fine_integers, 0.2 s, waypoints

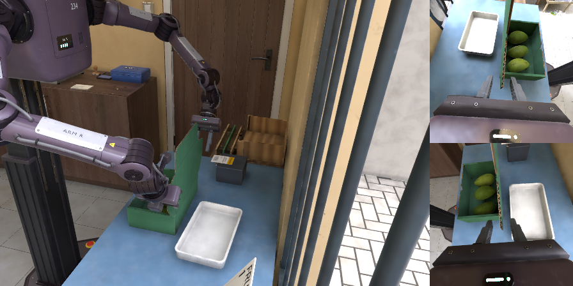R 504 -183 171, 0 61 -79, 100 -1 0, 39. L 509 174 172, -1 -62 -78, -100 2 0, 38. Base. Camera 788 -898 767, -18 87 -46, 97 23 4
50433,-18264,17130,-18483,-18327,-6343,3882,50921,17422,17227,18152,-18426,6324,3829,0,0,0

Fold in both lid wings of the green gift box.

50319,-18038,16802,-18487,-18345,-6393,0,50759,17209,16991,18188,-18417,6371,29,-31,-8,-7
